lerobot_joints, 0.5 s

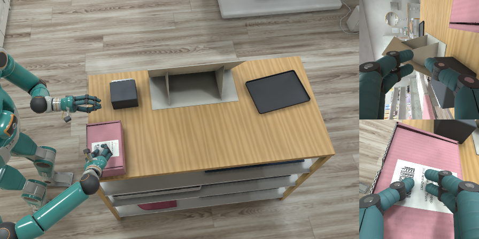R joints 84 55 -68 88 131 -53 -1, 507 -15 912, -13 80 -59, 88 37 30, 15, tips 0 -16 145, 12 16 146, -12 17 147. L joints 22 17 -34 142 133 79 -137, 464 168 970, 97 19 -14, -14 -2 -99, 16, tips 0 17 146, 12 -16 147, -12 -16 146. Torso joints 440. Base. Camera 883 -517 2203, -4 47 -88, 99 11 1
{"right_j1.pos": 83.9, "right_j2.pos": 54.9, "right_j3.pos": -68.4, "right_j4.pos": 87.7, "right_j5.pos": 131.1, "right_j6.pos": -53.1, "right_j7.pos": -0.9, "right_grip.pos": 12, "right_thumb_x.pos": 0.0, "right_thumb_y.pos": -15.5, "right_thumb_z.pos": 144.5, "right_index_x.pos": 11.5, "right_index_y.pos": 15.8, "right_index_z.pos": 146.5, "right_middle_x.pos": -11.5, "right_middle_y.pos": 16.7, "right_middle_z.pos": 146.6, "left_j1.pos": 22.5, "left_j2.pos": 17.4, "left_j3.pos": -34.0, "left_j4.pos": 141.5, "left_j5.pos": 133.3, "left_j6.pos": 79.0, "left_j7.pos": -137.1, "left_grip.pos": 12, "left_thumb_x.pos": 0.0, "left_thumb_y.pos": 16.9, "left_thumb_z.pos": 145.6, "left_index_x.pos": 11.5, "left_index_y.pos": -16.1, "left_index_z.pos": 146.7, "left_middle_x.pos": -11.5, "left_middle_y.pos": -15.5, "left_middle_z.pos": 146.2, "t1.pos": 439.7, "forward.pos": 0.0, "left.pos": 0.0, "turn_left.pos": 0.0}

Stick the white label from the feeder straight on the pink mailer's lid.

{"right_j1.pos": 83.8, "right_j2.pos": 54.6, "right_j3.pos": -68.8, "right_j4.pos": 87.2, "right_j5.pos": 130.7, "right_j6.pos": -53.0, "right_j7.pos": -1.1, "right_grip.pos": 15, "right_thumb_x.pos": 0.0, "right_thumb_y.pos": -20.3, "right_thumb_z.pos": 146.9, "right_index_x.pos": 11.5, "right_index_y.pos": 16.5, "right_index_z.pos": 146.3, "right_middle_x.pos": -11.5, "right_middle_y.pos": 14.8, "right_middle_z.pos": 146.7, "left_j1.pos": 22.8, "left_j2.pos": 17.4, "left_j3.pos": -33.7, "left_j4.pos": 141.2, "left_j5.pos": 133.5, "left_j6.pos": 79.0, "left_j7.pos": -137.0, "left_grip.pos": 12, "left_thumb_x.pos": 0.0, "left_thumb_y.pos": 17.4, "left_thumb_z.pos": 145.6, "left_index_x.pos": 11.5, "left_index_y.pos": -16.1, "left_index_z.pos": 146.6, "left_middle_x.pos": -11.5, "left_middle_y.pos": -15.4, "left_middle_z.pos": 146.2, "t1.pos": 439.0, "forward.pos": 0.3, "left.pos": 0.0, "turn_left.pos": 0.0}
